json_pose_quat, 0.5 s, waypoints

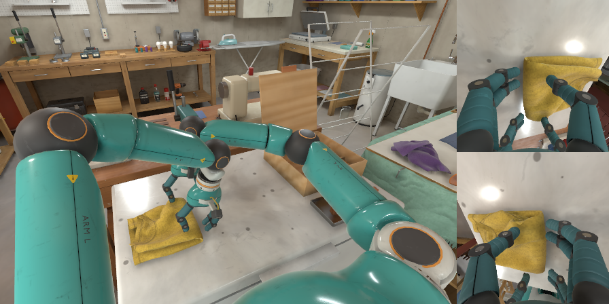R 572 34 901, 0 23 -97, 0 -97 -23, 42, tips 0 -30 145, 12 29 146, -12 29 147. L 446 26 900, 8 23 -97, -2 97 23, 42, tips 0 30 145, 12 -29 146, -12 -29 147. Base. Camera -8 133 1424, 77 -35 -53, -41 -91 0
{"right": {"position": [0.572, 0.034, 0.901], "rotation": [0.118, -0.993, 0.000, 0.000], "gripper": 0.042, "thumb": [0.000, -0.030, 0.145], "index": [0.012, 0.029, 0.146], "middle": [-0.012, 0.029, 0.147]}, "left": {"position": [0.446, 0.026, 0.900], "rotation": [0.040, -0.004, 0.992, 0.118], "gripper": 0.042, "thumb": [0.000, 0.030, 0.145], "index": [0.012, -0.029, 0.146], "middle": [-0.012, -0.029, 0.147]}, "base": [0.000, 0.000, 0.000]}

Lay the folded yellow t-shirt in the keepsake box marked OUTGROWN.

{"right": {"position": [0.570, 0.034, 0.877], "rotation": [0.114, -0.993, 0.000, -0.002], "thumb": [0.000, -0.031, 0.145]}, "left": {"position": [0.448, 0.027, 0.878], "rotation": [0.035, 0.016, 0.992, 0.118]}, "base": [0.000, -0.001, -0.001]}
